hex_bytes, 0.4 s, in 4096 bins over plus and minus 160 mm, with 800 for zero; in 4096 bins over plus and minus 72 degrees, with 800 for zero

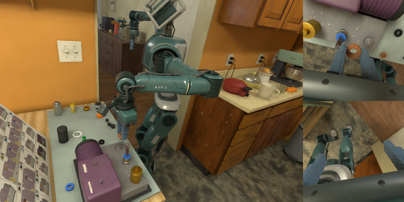R -113 258 1309, 0 100 0, -2 0 100, 110. L -56 419 496, -1 100 1, -55 -1 84, 27. Base. Camera 604, 6 47 88, 99 -13 0

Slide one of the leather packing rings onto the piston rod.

8008008008008008000007816B47DD80380A83ACCD800800800
